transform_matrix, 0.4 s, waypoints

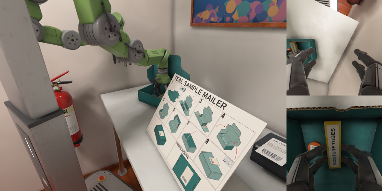R 536 -149 41, -1 0 -100, 9 100 0, 31, tips 19 -24 145, 18 23 145, -18 23 145, -18 -23 146. L 481 133 238, 2 0 -100, 12 99 0, 103, tips 18 60 147, 18 -59 147, -18 -60 147, -18 60 147. Base. Camera -257 -682 490, 68 60 -42, 64 -77 -7
right matrix: -0.996 0.088 -0.009 0.536 0.089 0.996 -0.004 -0.149 0.009 -0.005 -1.000 0.041; gripper: 0.031; thumb: 0.019 -0.024 0.145; index: 0.018 0.023 0.145; middle: -0.018 0.023 0.145; ring: -0.018 -0.023 0.146
left matrix: -0.992 0.125 0.020 0.481 0.125 0.992 0.000 0.133 -0.019 0.003 -1.000 0.238; gripper: 0.103; thumb: 0.018 0.060 0.147; index: 0.018 -0.059 0.147; middle: -0.018 -0.060 0.147; ring: -0.018 0.060 0.147
base: 0.000 0.000 0.000

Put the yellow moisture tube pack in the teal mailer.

right matrix: -0.996 0.091 0.002 0.537 0.091 0.996 -0.001 -0.150 -0.002 -0.001 -1.000 0.017; gripper: 0.016; thumb: 0.019 -0.014 0.142; index: 0.018 0.006 0.140; middle: -0.018 0.007 0.140; ring: -0.018 -0.006 0.140
left matrix: -0.992 0.125 0.019 0.481 0.125 0.992 0.000 0.133 -0.019 0.002 -1.000 0.238; index: 0.018 -0.060 0.147
